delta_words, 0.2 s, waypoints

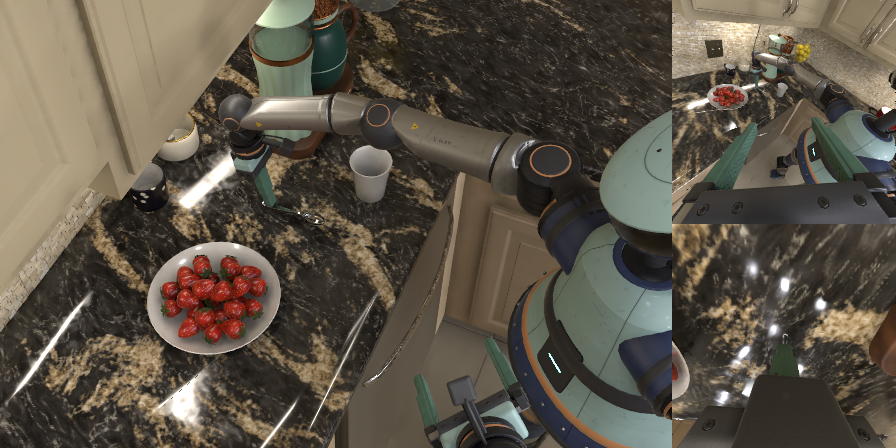R -155 1392 1125, 19 98 -9, 41 1 91, 0. L 124 918 490, -10 49 87, 87 -37 31, 80. Camera 2330, -1 80 61, 100 2 0

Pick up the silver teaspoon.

R down 3 away 1 tipaway 0 L right 0
